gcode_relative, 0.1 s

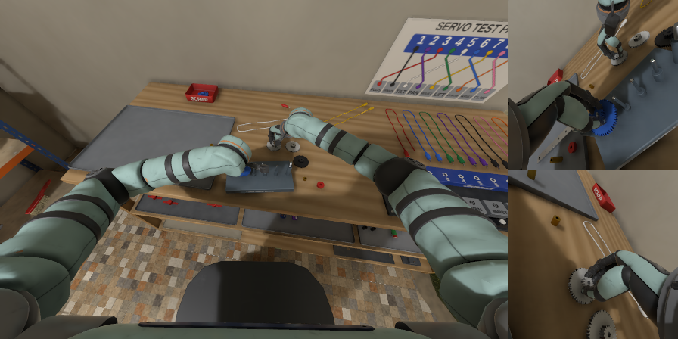R 637 -78 18, 0 0 -100, 88 47 0, 11, tips 12 27 104, 21 51 105, 5 51 105. L 471 46 82, 1 0 -100, -100 -4 -1, 10, tips 14 -27 104, 21 -48 105, 5 -51 105. Base. Head 1 48. Camera 140 1 549, 56 1 -83, 1 -100 0

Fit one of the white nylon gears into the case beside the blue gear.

T1 G91 G1 X0.0 Y0.0 Z0.0 A0.0 B0.0 C0.0 S0.0
T2 G91 G1 X0.0 Y-0.3 Z-8.9 A0.0 B0.0 C0.0 S0.0
